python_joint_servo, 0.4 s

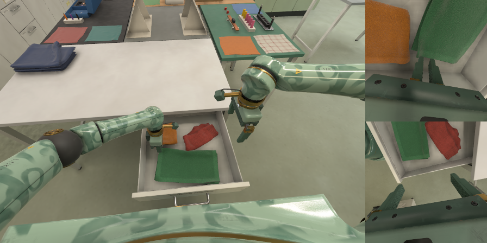R joints 86 53 -97 120 -130 97 -51, 386 -218 974, -1 0 -100, 100 0 -1, 110. L joints 56 13 -88 63 94 -90 -12, 420 80 749, -20 1 -98, -98 2 20, 14. Torso joints 388. Base. Head -5 56. Camera 121 -6 1413, 56 -5 -83, -9 -100 0
right.servo_j([1.507, 0.922, -1.691, 2.102, -2.273, 1.695, -0.882])
right.gripper.move(0.110)
left.servo_j([0.980, 0.218, -1.531, 1.097, 1.638, -1.570, -0.206])
left.gripper.move(0.014)
torso.move(0.388)
base.move(0.000, 0.000, 0.000)
head.move(-0.087, 0.977)

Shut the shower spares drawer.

right.servo_j([1.514, 0.938, -1.690, 2.119, -2.281, 1.696, -0.881])
left.servo_j([1.063, 0.367, -1.595, 1.509, 1.608, -1.622, 0.087])
head.move(-0.089, 0.977)
